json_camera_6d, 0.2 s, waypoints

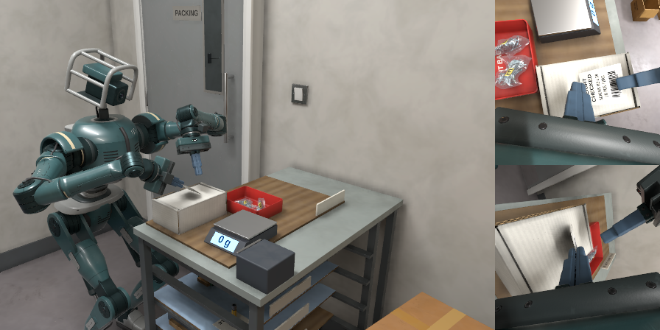R -226 61 1396, 52 30 80, 35 -93 11, 0. L -168 23 1450, 21 96 -16, -90 13 -42, 0. Base. Camera 664, 2 -95 -32
{"right": {"position": [-0.226, 0.061, 1.396], "rotation": [-0.775, -0.224, 0.591, 0.355, -0.928, 0.113], "gripper": 0.000}, "left": {"position": [-0.168, 0.023, 1.450], "rotation": [0.383, -0.232, -0.894, -0.900, 0.126, -0.418], "gripper": 0.000}, "base": [0.000, 0.000, 0.000]}

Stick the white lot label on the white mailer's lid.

{"right": {"position": [-0.219, 0.081, 1.409], "rotation": [-0.775, -0.225, 0.591, 0.356, -0.928, 0.113], "gripper": 0.000}, "left": {"position": [-0.173, 0.056, 1.454], "rotation": [0.383, -0.232, -0.894, -0.899, 0.126, -0.418], "gripper": 0.000}, "base": [0.000, 0.000, 0.000]}
